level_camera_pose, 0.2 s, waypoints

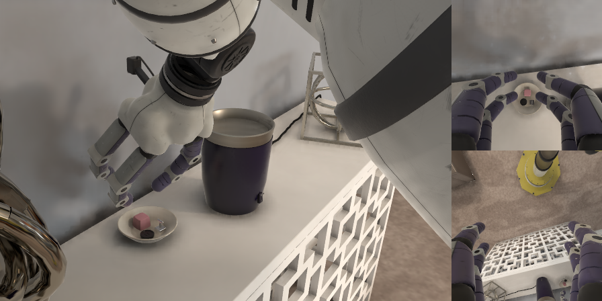R 543 218 479, 0 100 0, -78 0 -62, 202, tips 29 -117 235, 29 116 235, -29 116 235, -29 -116 235. L -141 437 784, -39 85 36, 68 0 74, 47, tips 29 37 234, 29 -36 234, -29 -36 234, -29 37 234. Camera 545, 2 43 90, 100 -5 0
R636554370500600500422500438202t500500500i500500500m500500500r500500500 L465609446461585536568500574047t500500500i500500500m500500500r500500500

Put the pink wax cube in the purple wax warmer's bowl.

L464612447461585536568500574042t500497500i500504500m500504500r500496500
